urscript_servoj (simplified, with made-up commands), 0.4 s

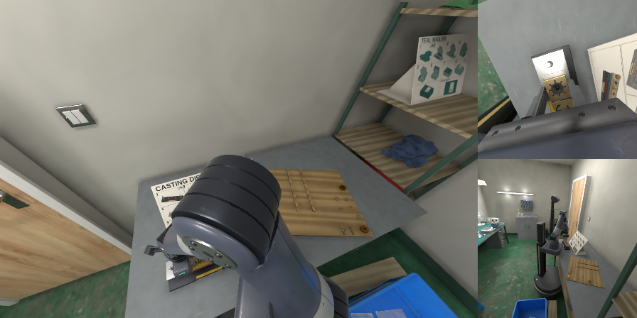R joints -77 37 107 9 31 -50, 130 384 91, -6 11 -99, 88 48 0, 43. Torso joints 537. Base. Head 9 45. Camera 20 167 765, 70 11 -71, 16 -99 0
servoj([-1.3433, 0.6394, 1.8691, 0.1600, 0.5449, -0.8653])
rq_move(156)
set_torso([0.537])
set_base([0.000, 0.000, 0.0000])
set_head([0.1558, 0.7846])

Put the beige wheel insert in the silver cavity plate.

servoj([-1.3446, 0.6431, 1.8686, 0.1600, 0.5422, -0.8641])
rq_move(123)
set_base([0.000, 0.000, 0.0006])
